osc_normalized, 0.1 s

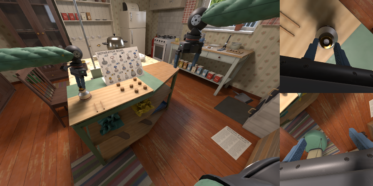R 602 -399 1054, 0 0 -100, 0 -100 0, 110. L 760 254 901, -19 11 -98, 70 72 -5, 41. Camera 140 -20 1262, 77 -18 -62, -23 -97 0

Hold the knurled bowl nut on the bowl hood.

[0.000, 0.000, 0.000, 0.000, 0.000, 0.000, -1.00, -0.004, 0.003, -0.006, -0.022, -0.045, 0.009, 0.26]
